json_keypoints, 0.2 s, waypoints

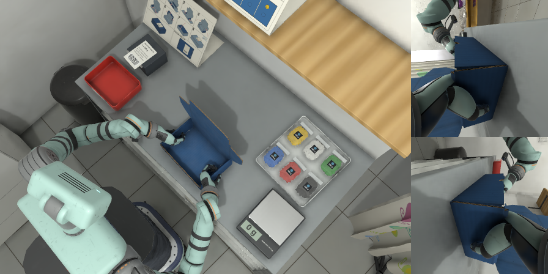R 492 -109 32, 71 -2 -70, 10 99 8, 14, tips 9 28 103, 18 55 104, 4 54 105. L 495 104 30, 70 0 -71, -7 99 -7, 9, tips 12 -28 103, 18 -49 104, 3 -49 104. Base. Camera 257 -369 1511, 20 25 -95, 73 -68 -3
{"right": {"points": [406.6, -106.4, 116.1, 490.5, -125.4, 30.8, 494.0, -91.7, 33.4], "thumb": [9.4, 27.6, 103.0], "index": [17.5, 54.6, 104.3], "middle": [3.7, 53.7, 105.3]}, "left": {"points": [411.3, 103.9, 115.6, 494.1, 118.4, 28.8, 496.3, 89.5, 30.9], "thumb": [11.6, -27.6, 103.1], "index": [18.0, -49.2, 103.5], "middle": [2.9, -49.3, 103.8]}, "base": [0.0, 0.0, 0.000]}

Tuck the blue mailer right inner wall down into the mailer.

{"right": {"points": [407.7, -107.8, 105.1, 492.1, -119.9, 19.9, 494.1, -99.7, 21.6], "thumb": [15.4, 36.6, 100.0], "index": [17.5, 46.9, 102.3], "middle": [4.0, 42.8, 101.0]}, "left": {"points": [412.0, 106.0, 104.0, 495.6, 114.8, 17.7, 497.0, 94.7, 19.4], "thumb": [13.6, -38.6, 99.1], "index": [17.2, -46.3, 102.5], "middle": [3.9, -45.3, 102.8]}, "base": [-0.1, 0.0, 0.000]}
